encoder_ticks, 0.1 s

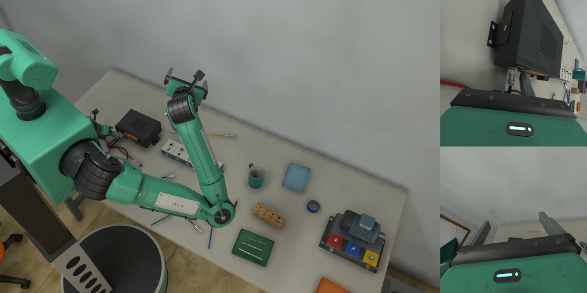R joints 44 38 -4 140 -113 84 41, 494 -181 1518, 71 63 -31, 54 -77 -34, 110. L joints -5 52 -49 97 -20 -14 -64, 422 299 848, 65 -33 -68, 21 -78 58, 28. Torso joints 915. Base. Camera -118 -868 2388, 44 39 -81, 68 -74 2
2553,2482,1998,3641,765,3009,2516,110,1995,2644,1486,3146,1826,1888,1317,28,915,0,0,2048

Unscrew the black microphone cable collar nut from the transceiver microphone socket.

2555,2482,2000,3642,767,3010,2518,110,2120,2641,1339,3216,1973,1547,1107,28,914,0,0,2048
